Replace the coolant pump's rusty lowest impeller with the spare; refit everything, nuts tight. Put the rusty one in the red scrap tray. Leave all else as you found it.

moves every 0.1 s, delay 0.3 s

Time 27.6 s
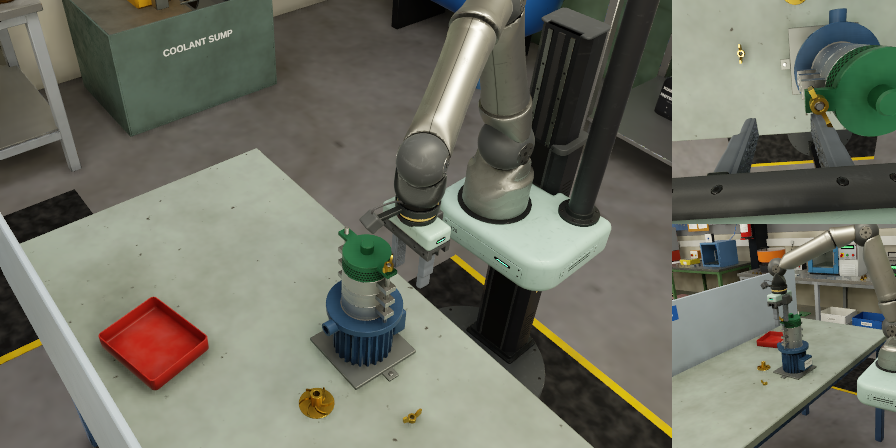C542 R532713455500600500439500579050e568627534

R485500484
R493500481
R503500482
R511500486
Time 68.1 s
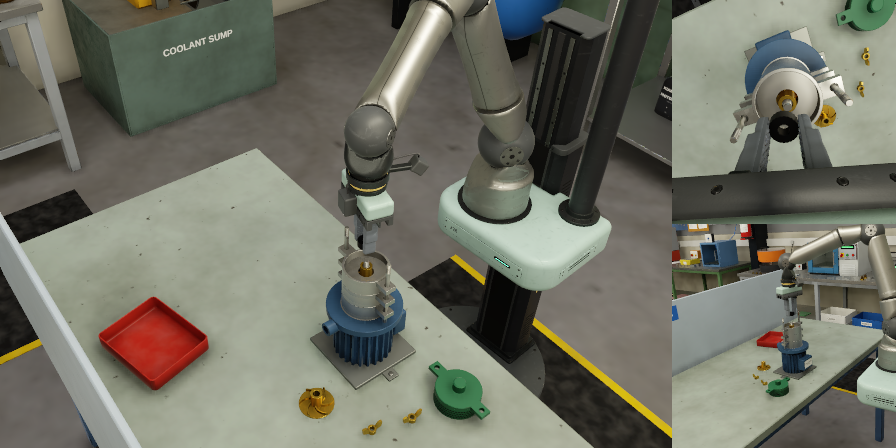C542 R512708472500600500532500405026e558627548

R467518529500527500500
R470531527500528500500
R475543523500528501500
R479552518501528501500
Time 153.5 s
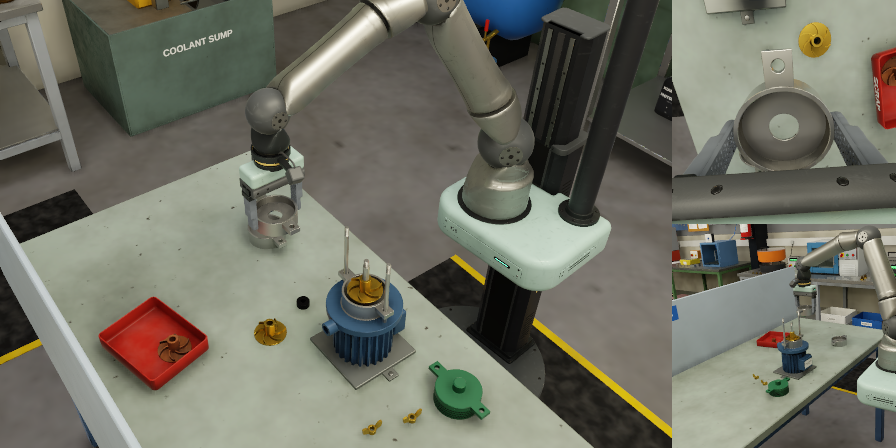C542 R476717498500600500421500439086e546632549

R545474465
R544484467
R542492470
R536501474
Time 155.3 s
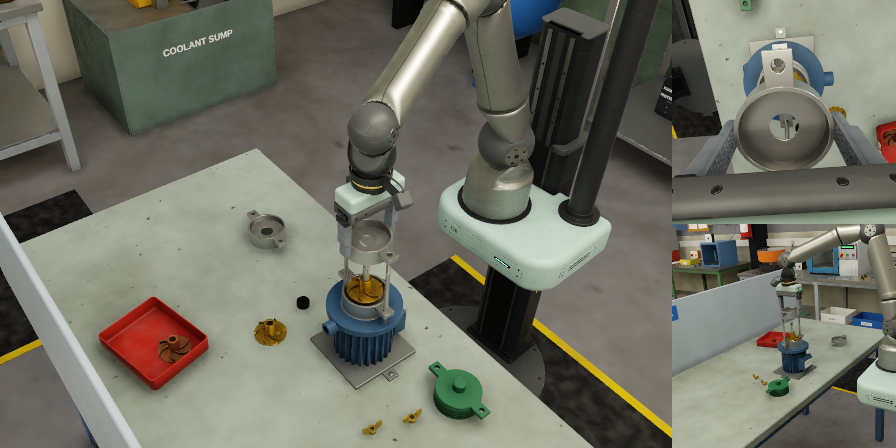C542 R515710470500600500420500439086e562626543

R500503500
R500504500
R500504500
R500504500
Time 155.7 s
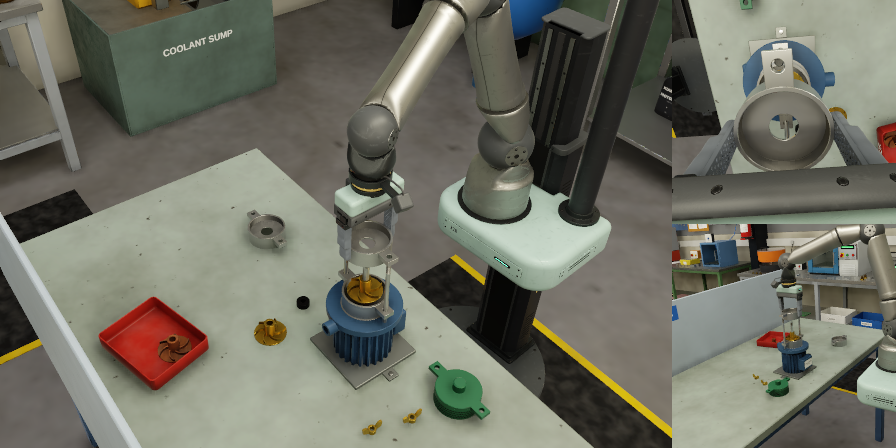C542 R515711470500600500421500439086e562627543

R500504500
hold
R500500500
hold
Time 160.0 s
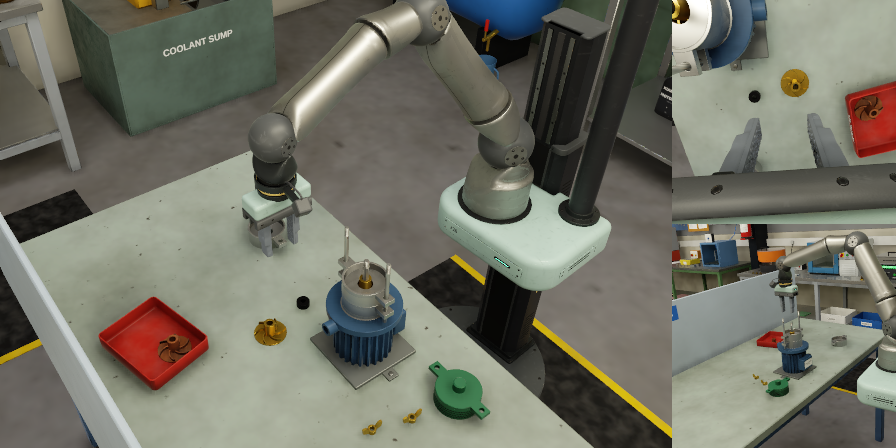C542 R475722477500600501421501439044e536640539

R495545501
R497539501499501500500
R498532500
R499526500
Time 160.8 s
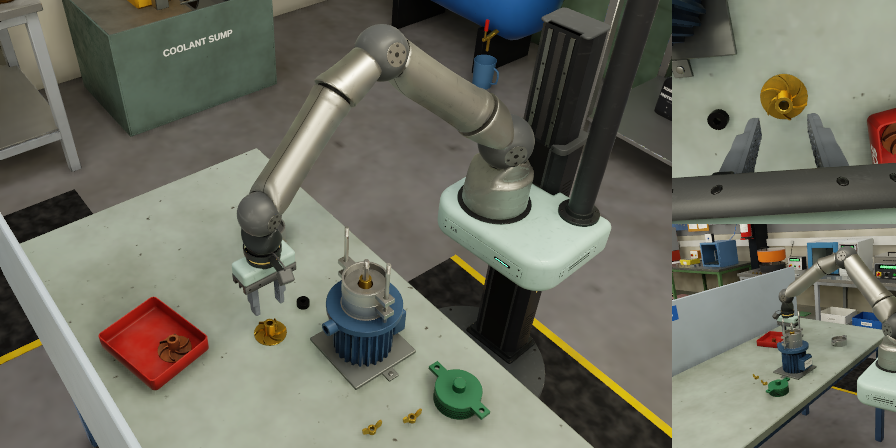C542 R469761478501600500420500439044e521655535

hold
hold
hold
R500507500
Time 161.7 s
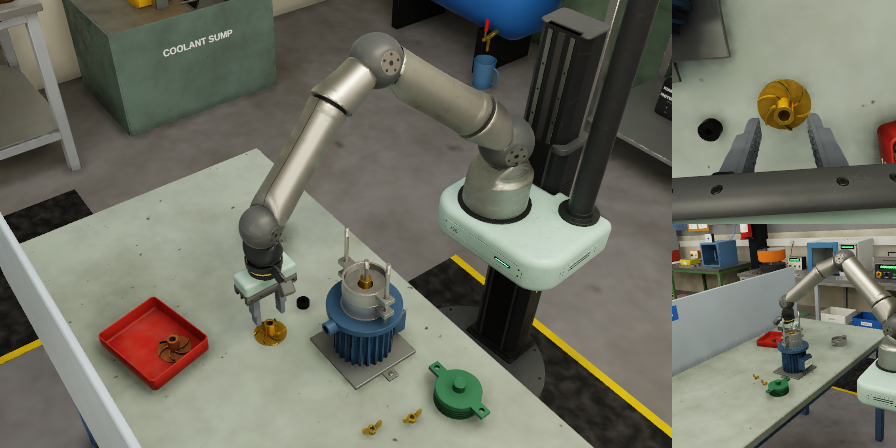C542 R469769478500600500420500439044e518659533

R500505500
R500502500500500500460
R500500500500500501460
R500500500500500501477
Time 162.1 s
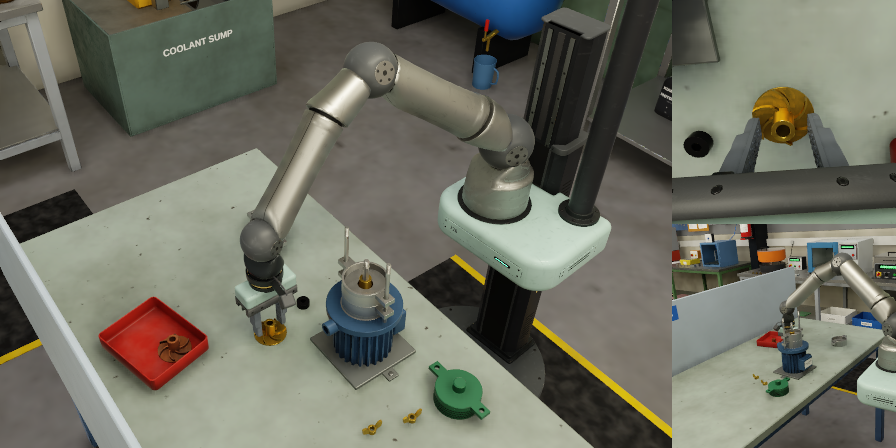C542 R469775477500600500420500439044e516662532

R500500500500500500500
R500499500
R500493500
R500485500
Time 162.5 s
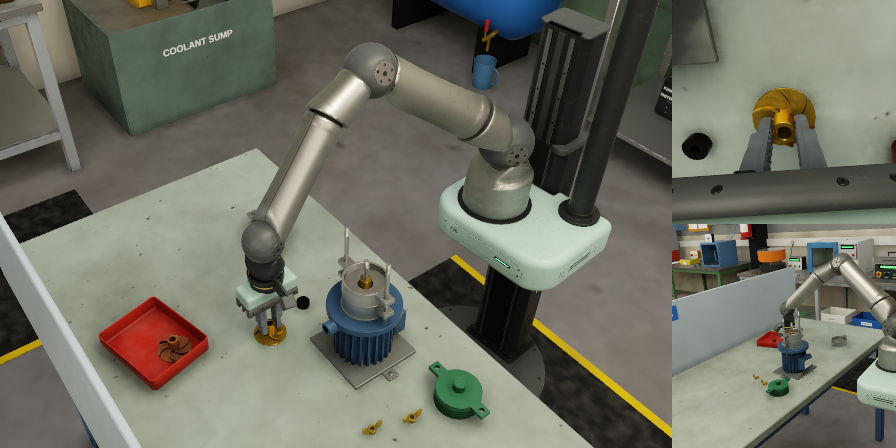C542 R469775477500600500420500439020e516662532

R500475500
R500466500
R500457500
R501450500
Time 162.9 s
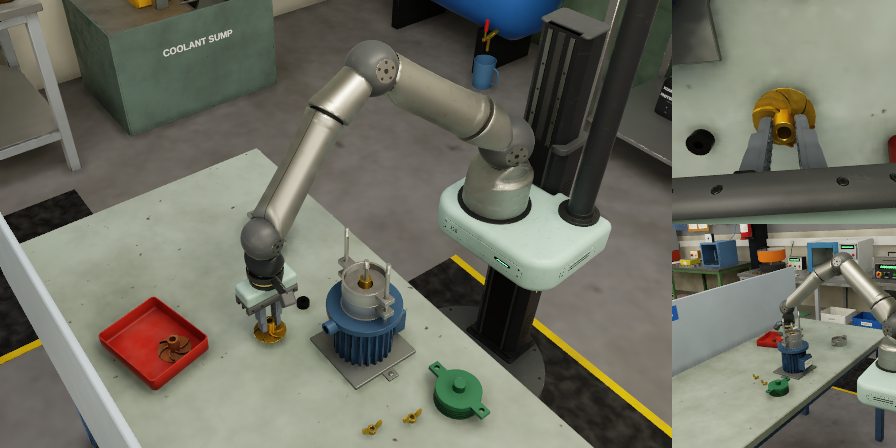C542 R469771477500600500420500439020e518659533

R503444500
R506440499
R510439498
R514440497
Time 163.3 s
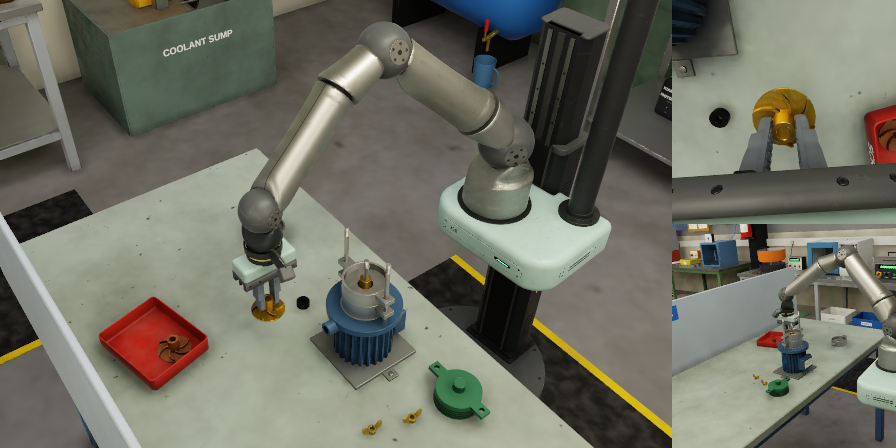C542 R469751477500600500420500439020e525649537

R520443496
R525446496
R532452494
R536459493
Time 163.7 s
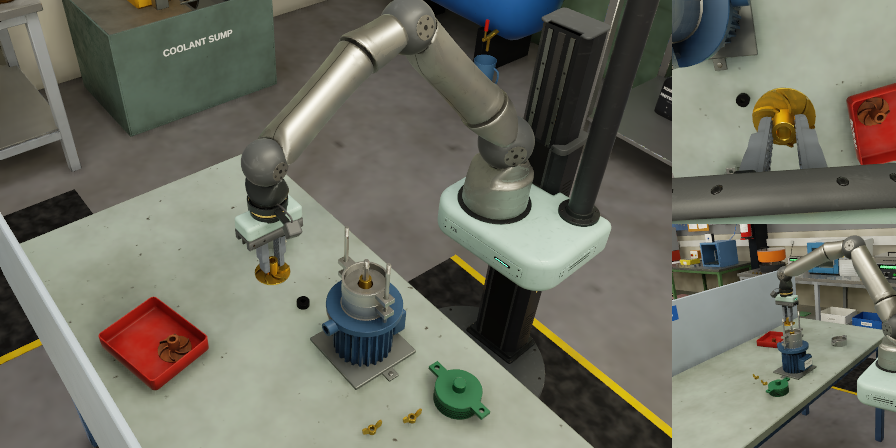C542 R473728477500600500420500439020e533642539

R541469493
R544478492
R545490492
R544501492
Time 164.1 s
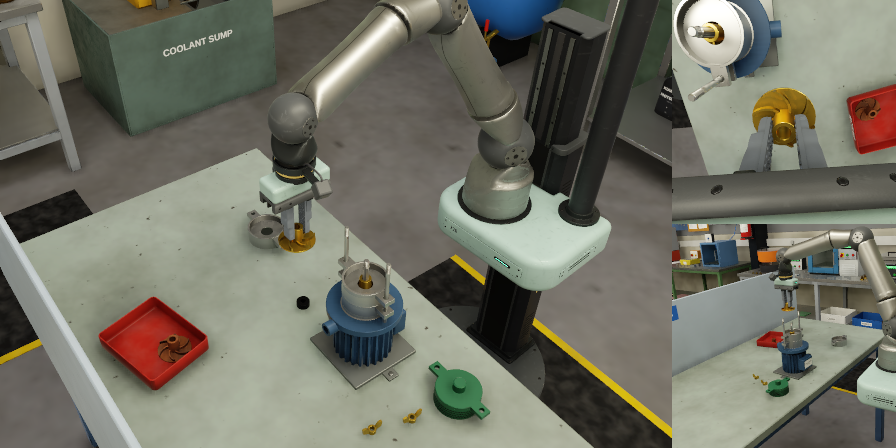C542 R489705474500600500420500439020e550631541

R536512494
R527519496
R516521497
R509518498
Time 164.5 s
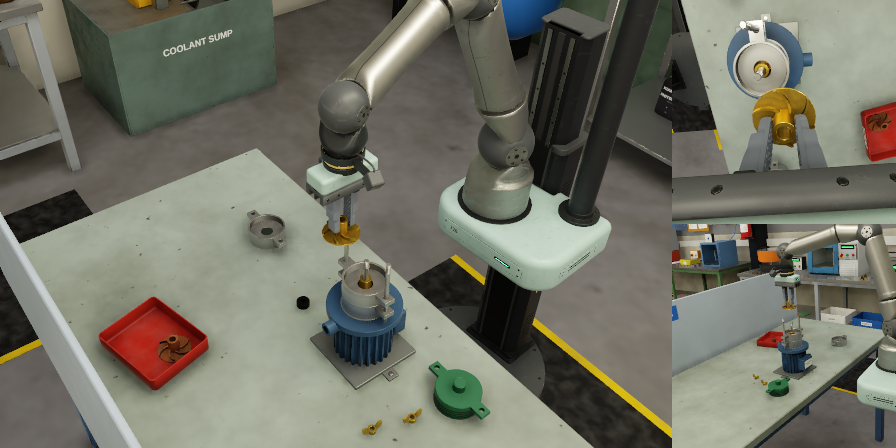C542 R508702471500600500420500439020e562627543

R504514499
R502510500e494502501
hold
hold
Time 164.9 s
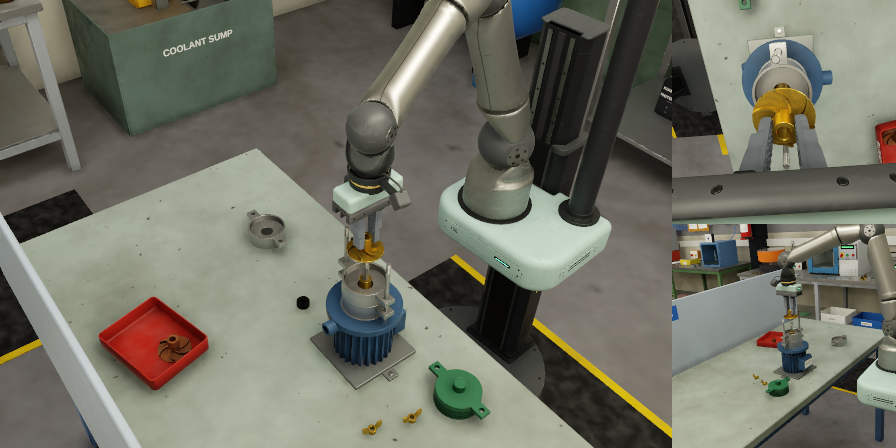C542 R515711469500600500420500439020e562626542

hold
hold
R500500500
R500502500
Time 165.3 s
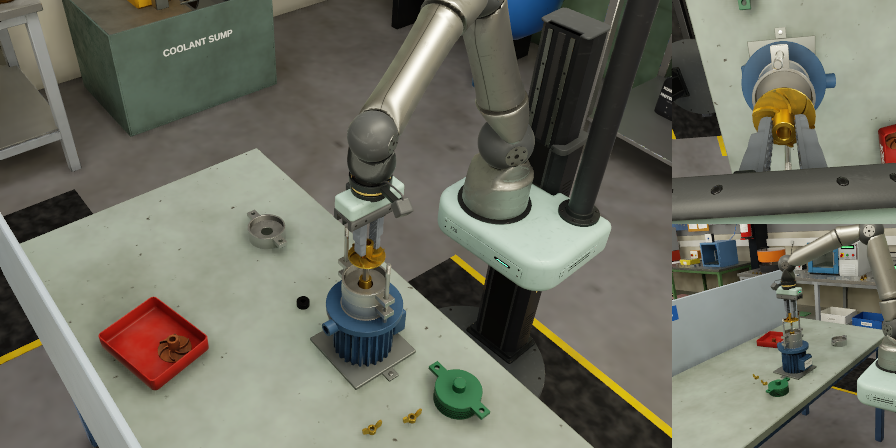C542 R515713469500600500420500439020e561627543

R500504500
R500505500
R500505500
R500504500
R500504500
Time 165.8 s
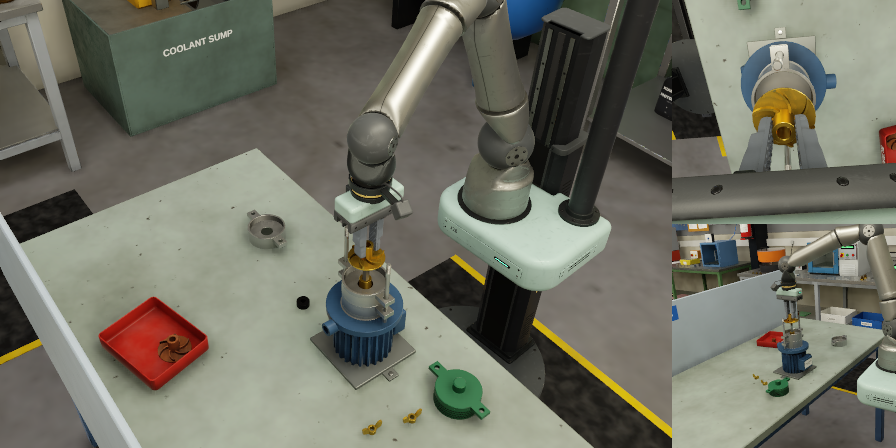C542 R515714469500600500420500439020e561627542

R500504500
R499504500
R500502500
R500501500
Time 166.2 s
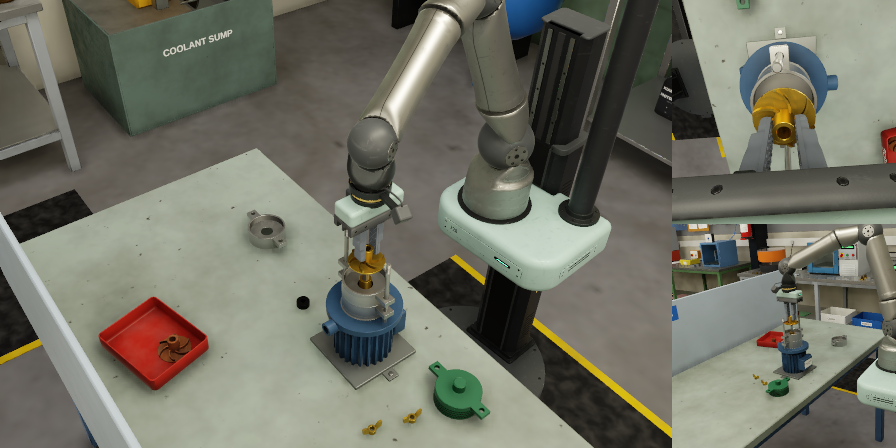C542 R515717469500600500420500439020e560627542

hold
hold
R500504500
R500509500
R500513500
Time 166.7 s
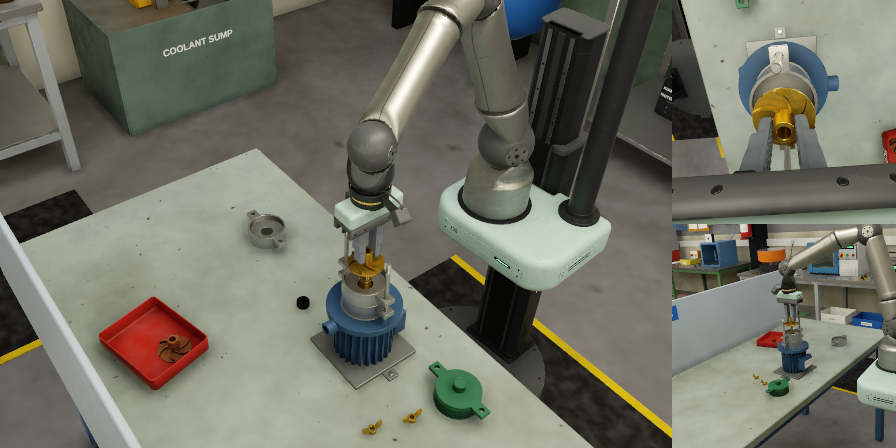C542 R515718469500600500420500439020e560627542

R500515500
R500514500
R500511500
R500507500
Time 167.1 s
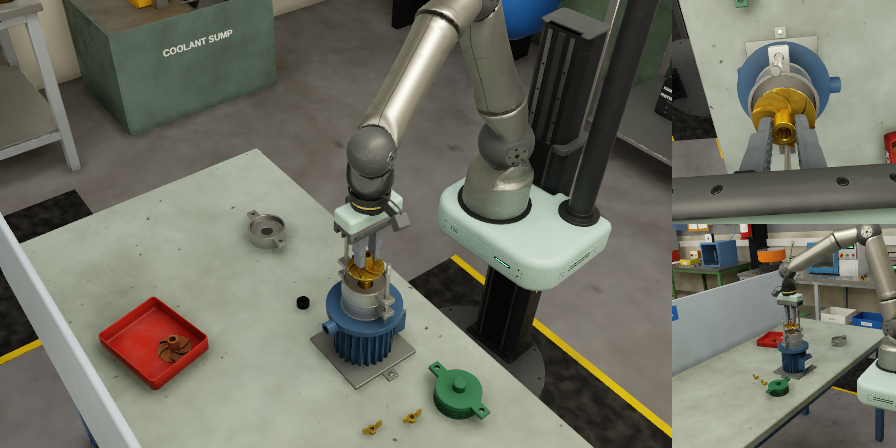C542 R515722469500600500420500439021e558628541

R500505500
hold
hold
R500501500500500500518
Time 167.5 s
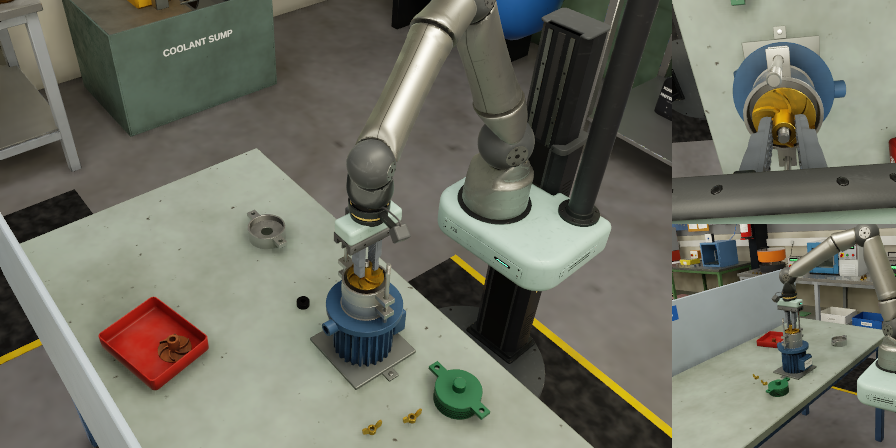C542 R515727469500600500420500439020e556629540

hold
hold
hold
R500499500
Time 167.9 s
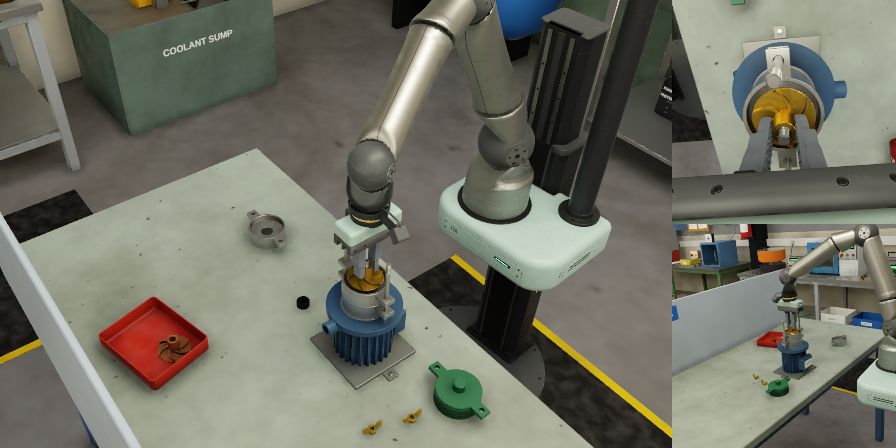C542 R515727469500600500420500439039e556629540

R500493500
R499485501500500500540
R498476504500500500540
R496470507500500500540
R492468513500500500527
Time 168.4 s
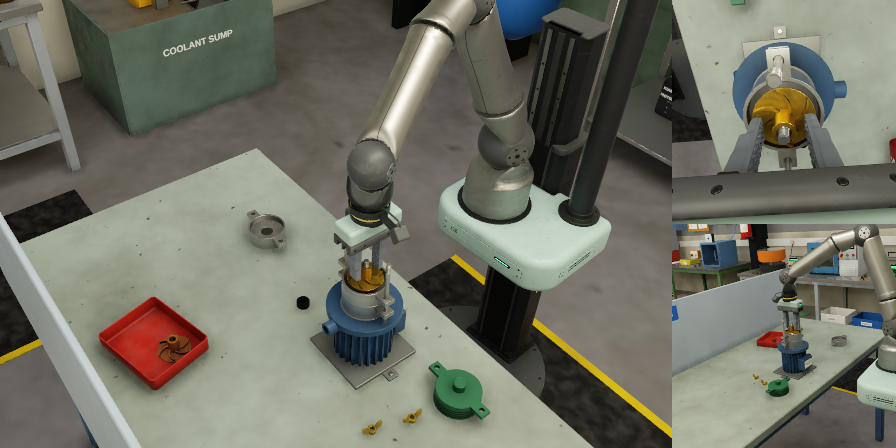C542 R515726469500600500420500439038e556629540

R486471520
R481477528
R477484534
R473492541
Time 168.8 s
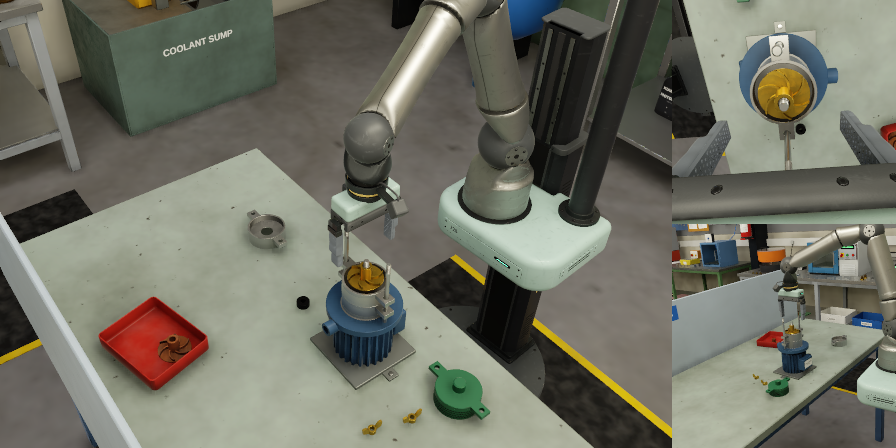C542 R513714473500600500420500439106e562626544

R470499545
R467506548
R467513550
R467519550
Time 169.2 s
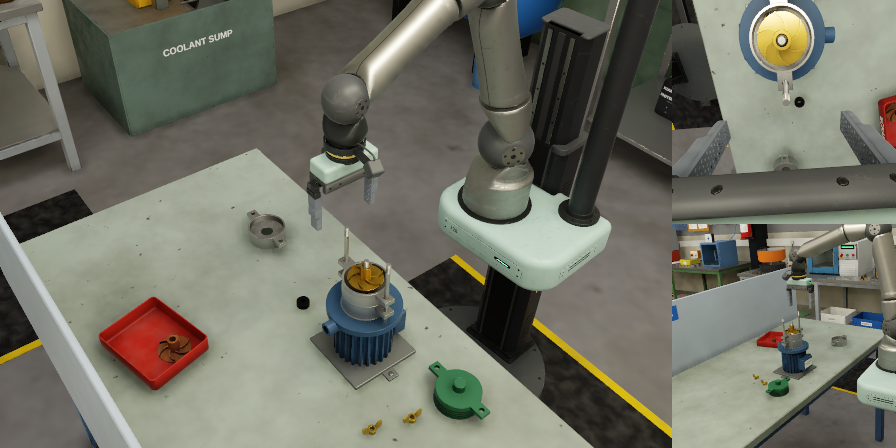C542 R503706487500600500420500439106e566625548

R468522549
R469527547
R470531546
R471535543e472511516
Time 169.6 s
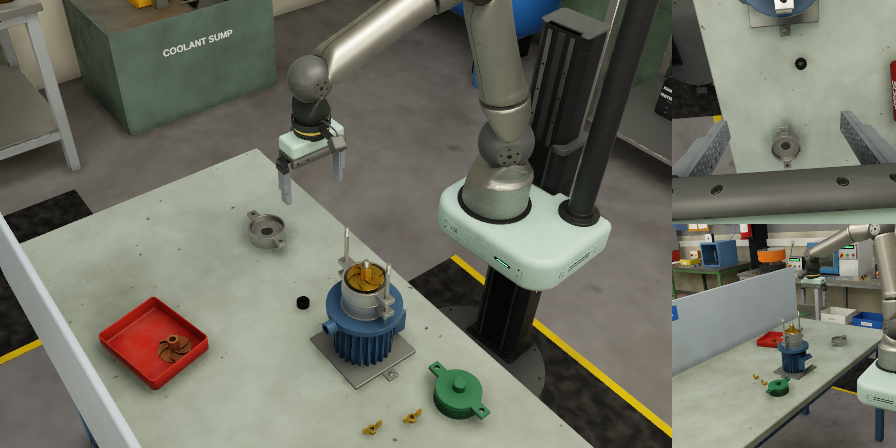C542 R489711509500600499421500439106e563625553

R472538541e469514517
R474542538e469516516
R478544533
R482544527
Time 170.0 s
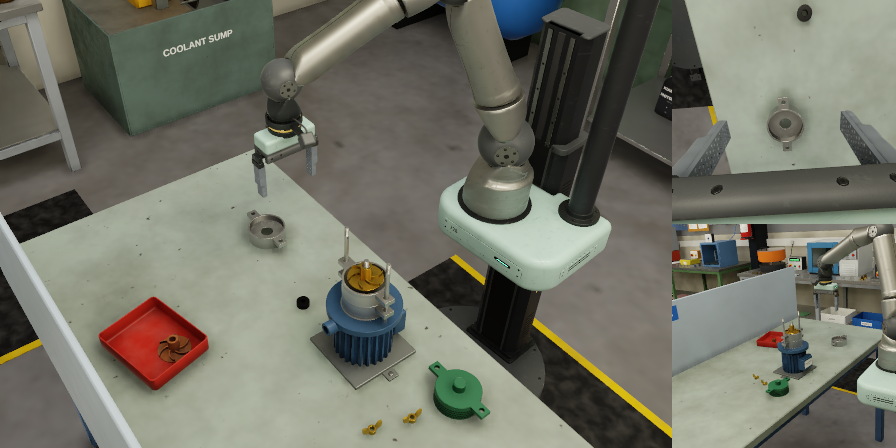C542 R474727531500600500420500439106e549631561

R486542521
R490539515
R493535511501501500500
R496529506
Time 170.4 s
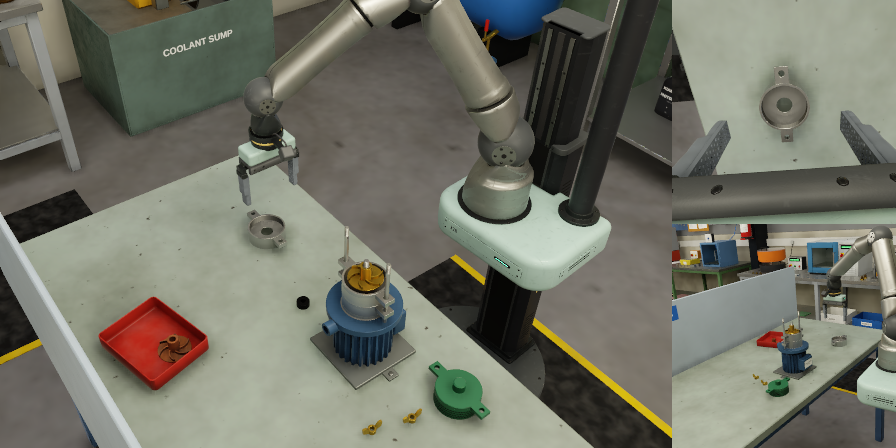C542 R465744544500600500420500439106e539637565

R498523503
R499516501
R500510500
R500505500
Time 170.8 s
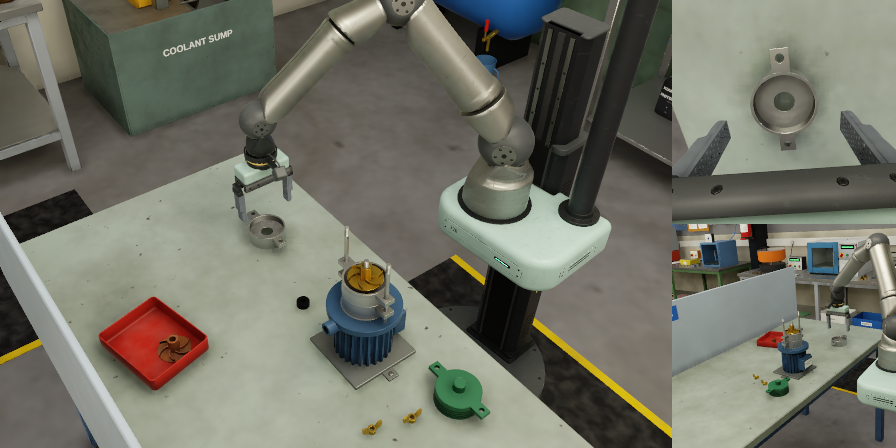C542 R462760549501600500420501440106e528645567

hold
hold
hold
R500505500
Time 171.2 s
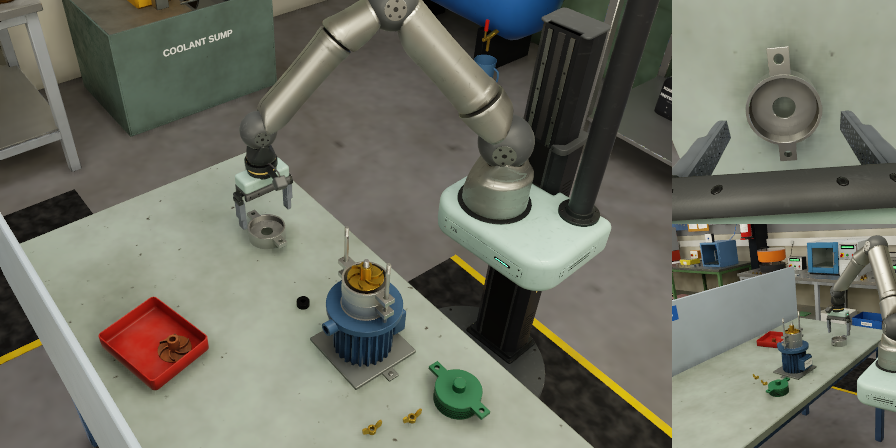C542 R462764549500600500420501440106e527646567

R500511500
R500516500
R500518500
R500518500
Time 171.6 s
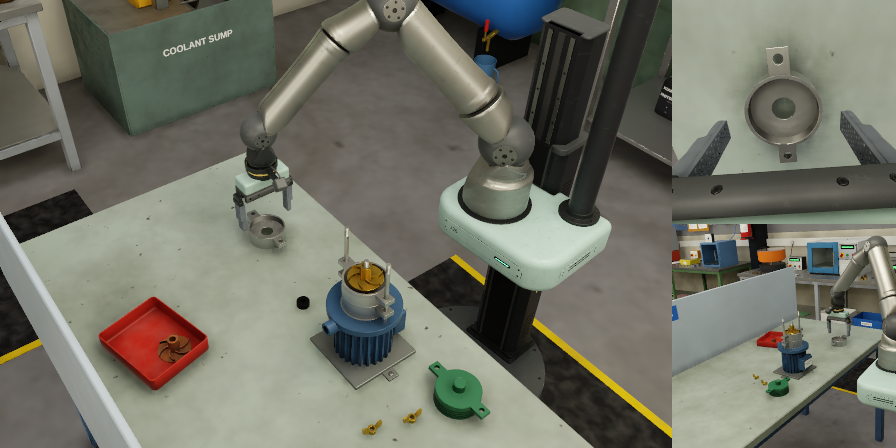C542 R462766549500600500420501440106e527646567

R500515500
R500511500
R500508500
hold
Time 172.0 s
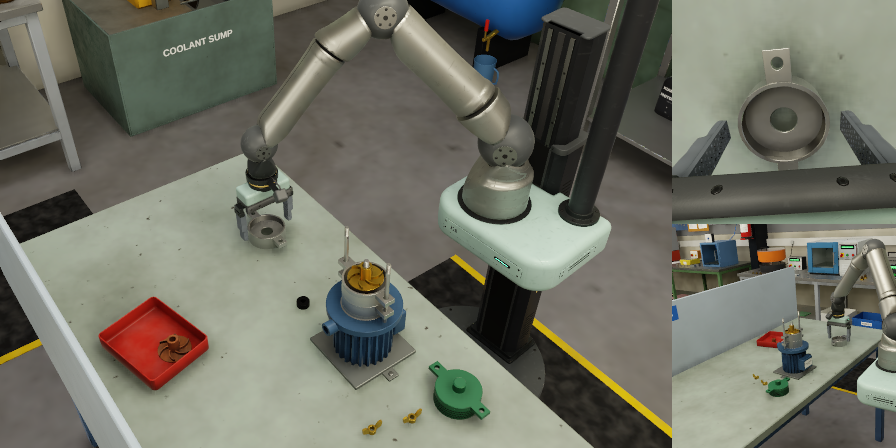C542 R461773549500600500420501440106e523650567

R499501500500500501460
R499500500500500500460
R500500500500500500460
R500499500499500500490
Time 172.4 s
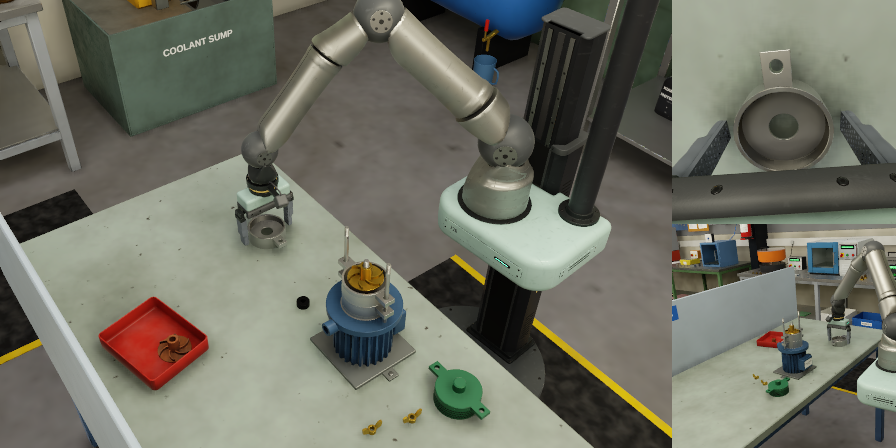C542 R461776549500600500420500440104e521652567

R500498500499500500490
R500493500500500500490
R500485500
R501474499
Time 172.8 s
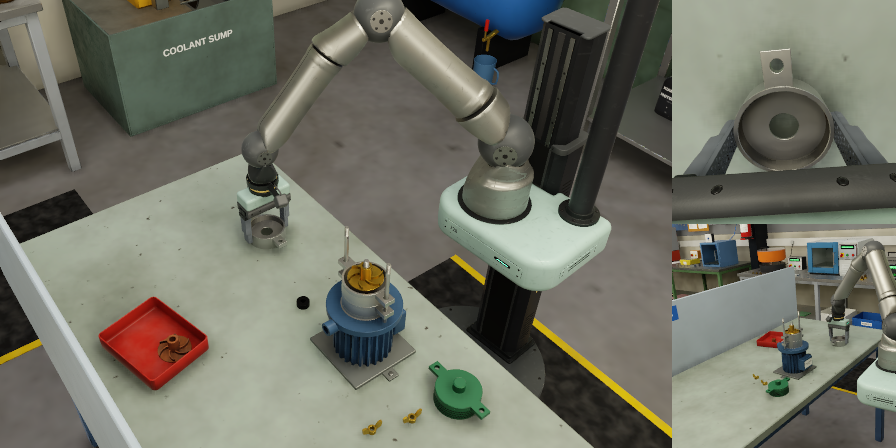C542 R461776549500600500420500440086e521652567

R502465497
R505457492
R508451488
R512448482
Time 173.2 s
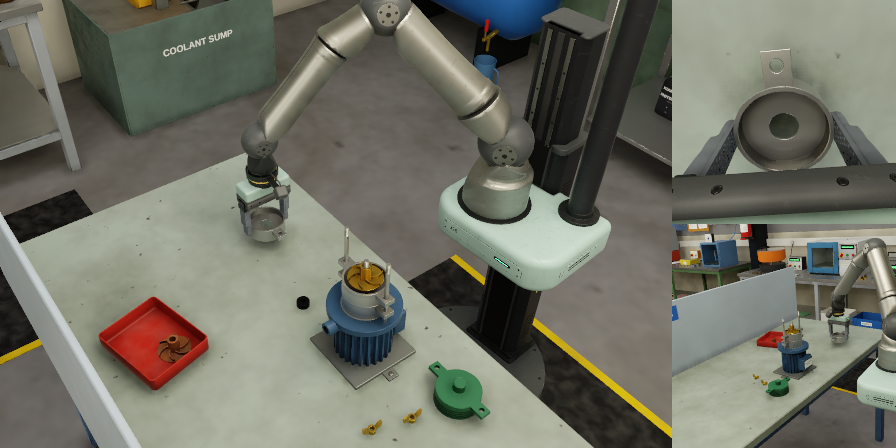C542 R462766549500600500420500440086e526647567

R516448476
R519450471
R521451468
R523454464
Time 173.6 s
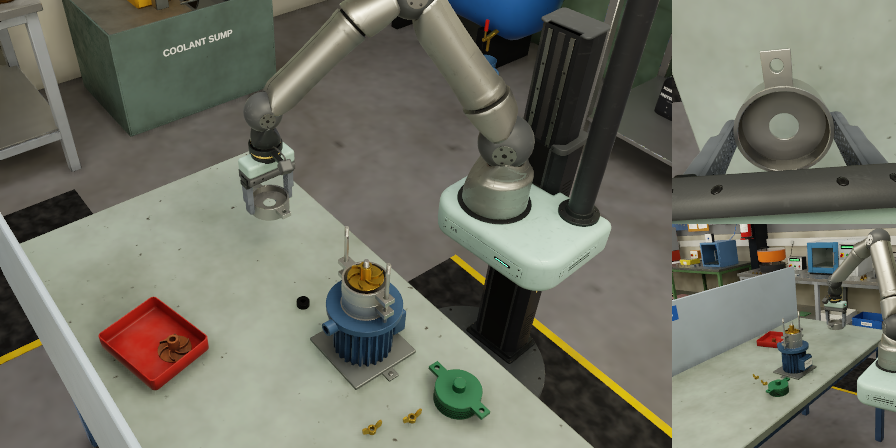C542 R467745541500600500420500440086e539636564

R525457462
R527461460
R528463459
R528466457
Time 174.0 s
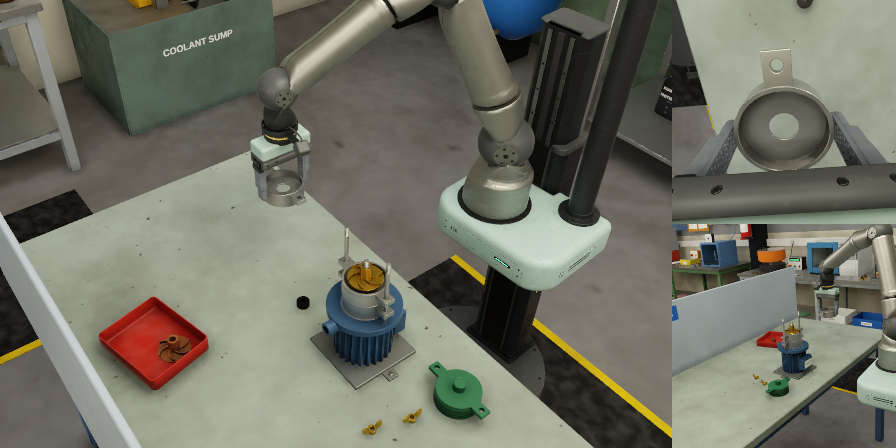C542 R477725526500600500420500440086e553629557

R529468456
R530471454
R531474453500499500500
R531479453
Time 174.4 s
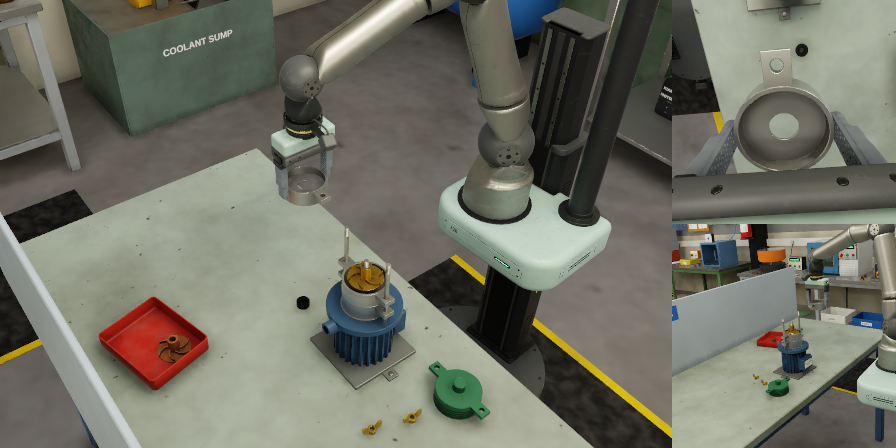C542 R490710507500600500420500440086e564625552

R530484454
R528490457
R525497461
R522505467
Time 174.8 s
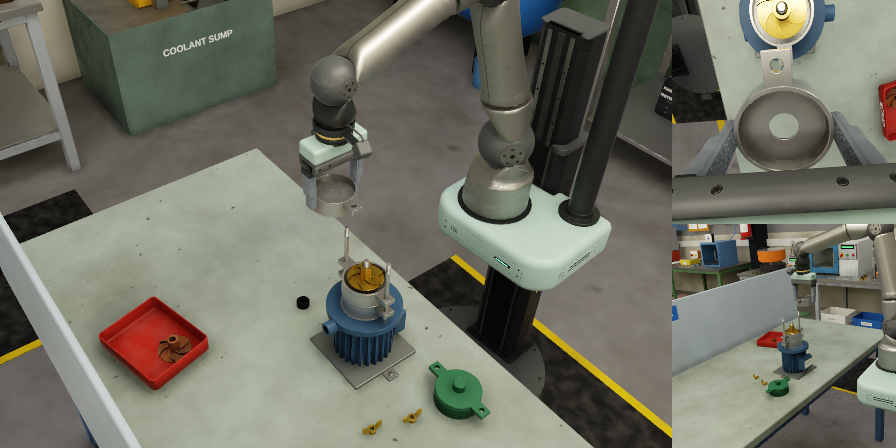C542 R503700487500600501420500439086e568624548

R517512475
R511516484
R506517490e491503498
R503513495
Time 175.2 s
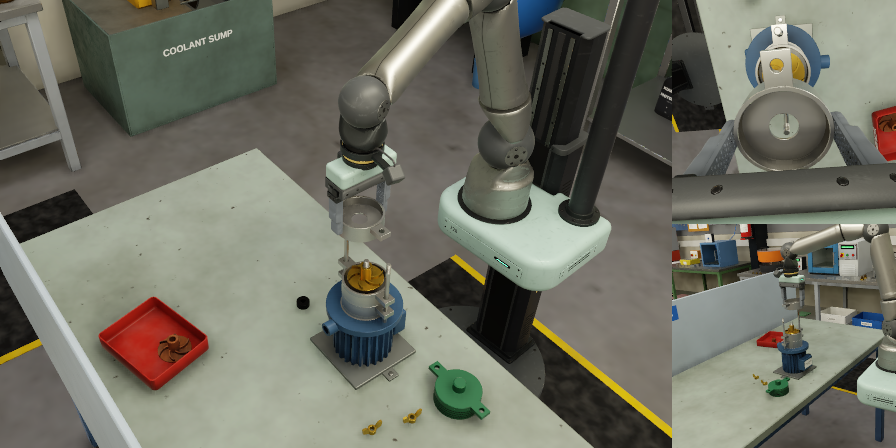C542 R513703472500600501420500439086e565625544

R501509499
hold
hold
hold
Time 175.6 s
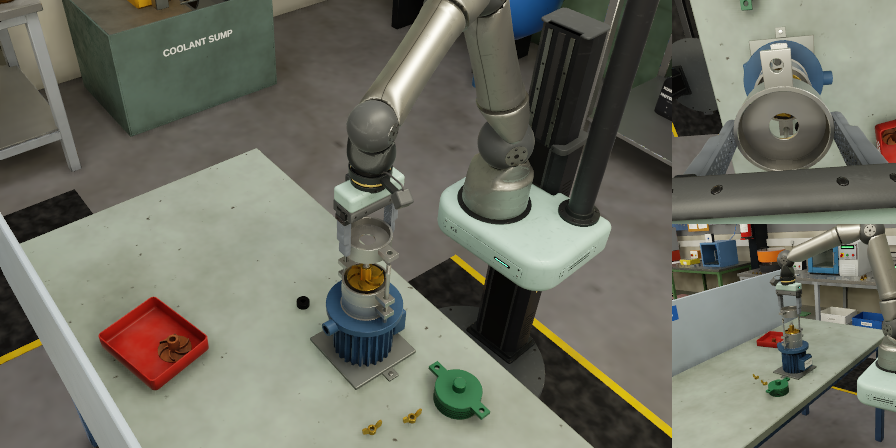C542 R515709469500600500421500439086e562626543

R500499501
R500500501500501500500
R499502501
R500503501
R500504501
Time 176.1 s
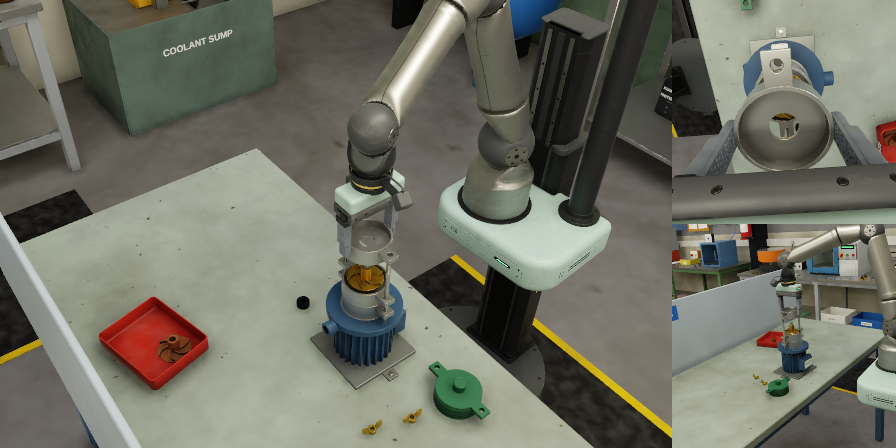C542 R515709470500600500420500439086e562626543

R500504500
R500504500
R500504500
R500503500
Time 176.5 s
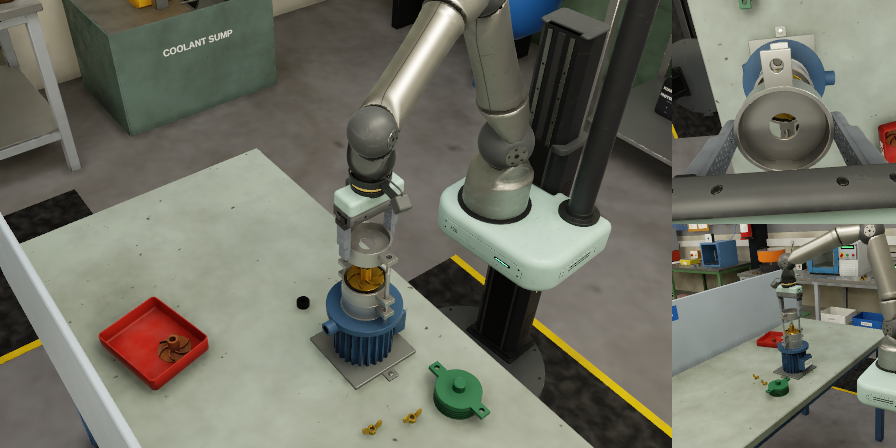C542 R515711470500600500420500440086e562627543

R500504500
R501503500
hold
hold
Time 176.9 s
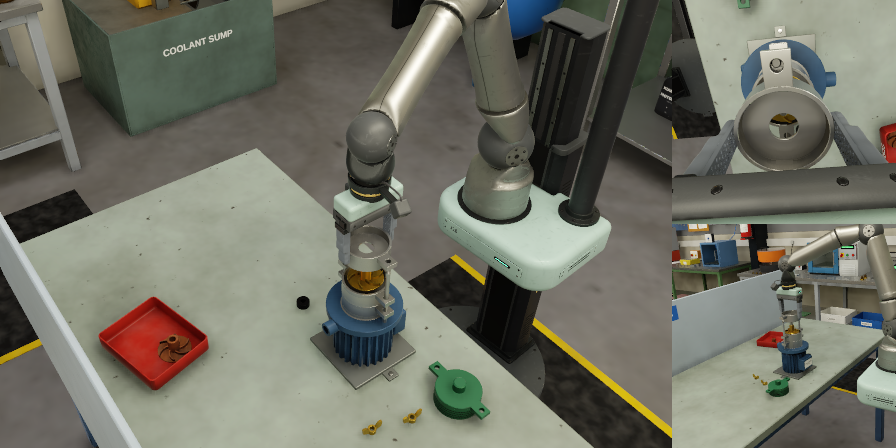C542 R515714470500600500420500440086e561627542

hold
R500505500
R500512500
R500518500
R500520500
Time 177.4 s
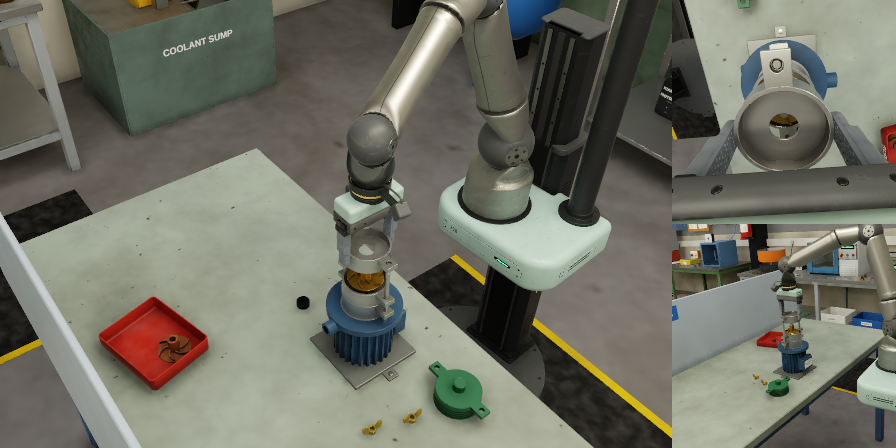C542 R515715470500600500420500440086e560627542

R500519500
R500515500
R500510501
R500507501
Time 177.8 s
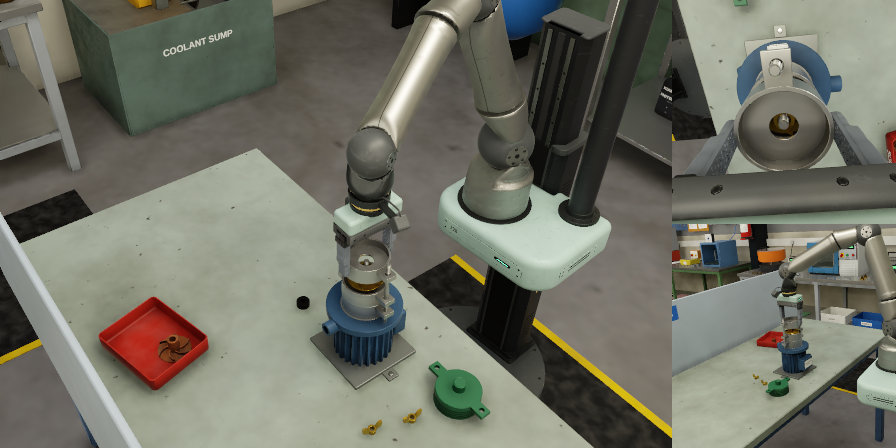C542 R515722470500600500420500440086e558628541

hold
hold
R500501500500500500518
hold
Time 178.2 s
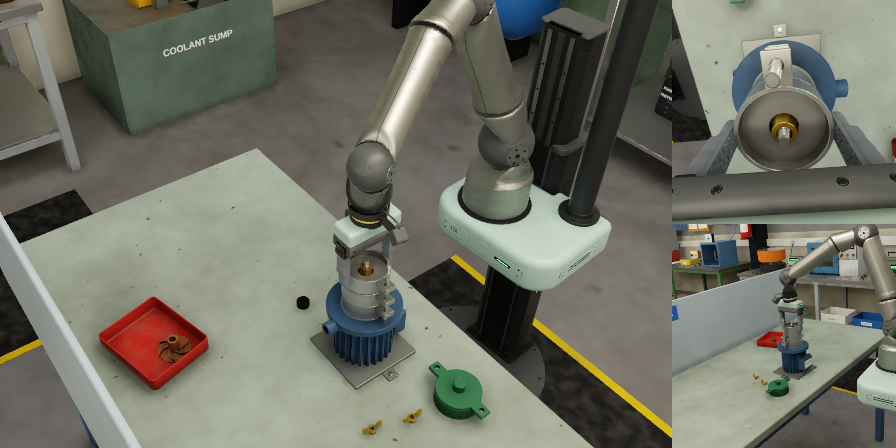C542 R515728470500600500420500440086e556629540

hold
hold
R500499500
R500493500
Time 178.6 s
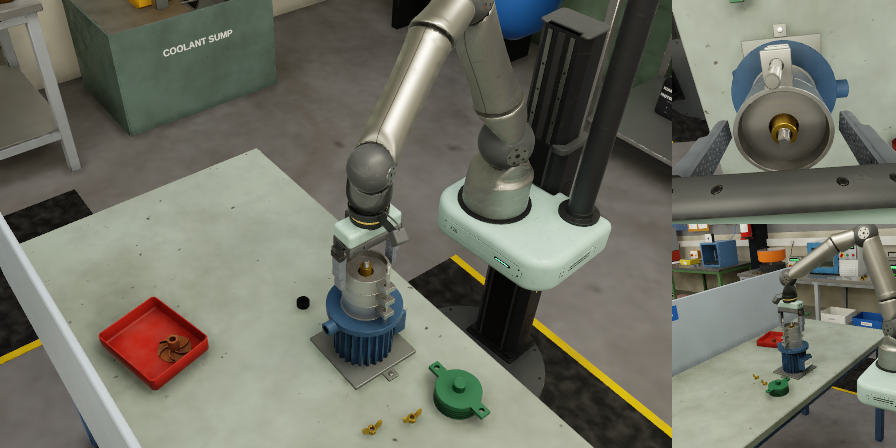C542 R515728470500600500420500440104e556629540

R499485501
R497475503
R493468506500500500460
R487462512500500500460
R480462518500500500460
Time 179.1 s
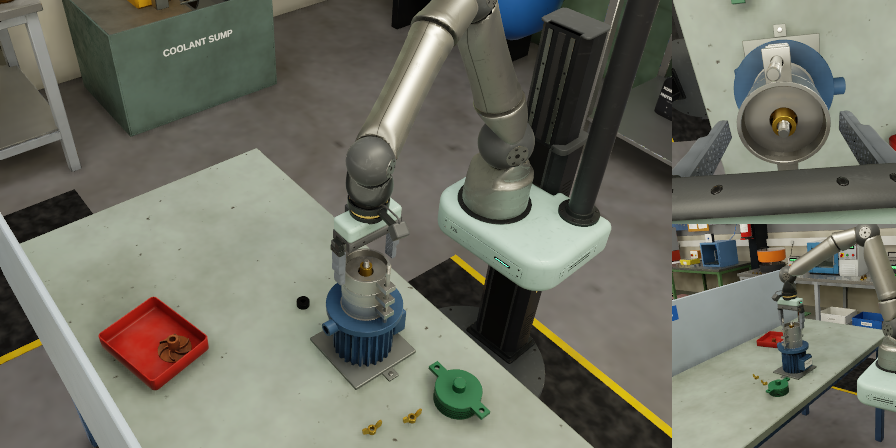C542 R514722470500600500420500440104e558628541

R474470523500500500479
R470482526
R469498527
R470512526
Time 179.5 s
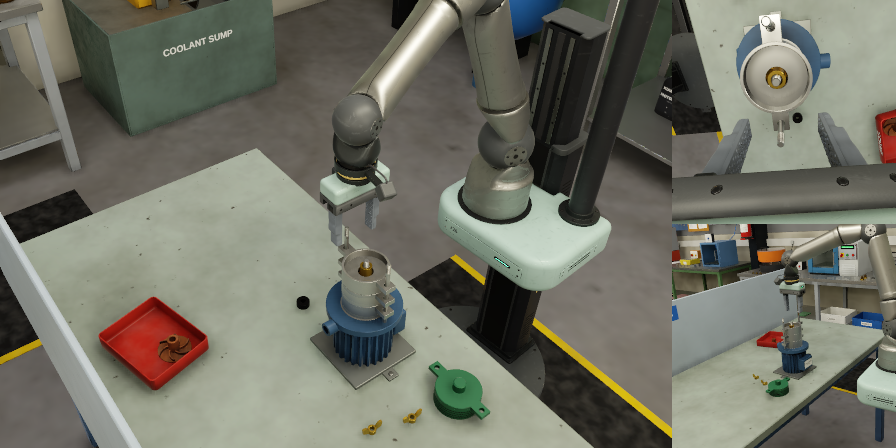C542 R506706478500600500420500440042e562626545

R473526524
R476537522
R480548518500499500500
R484556514e471513503
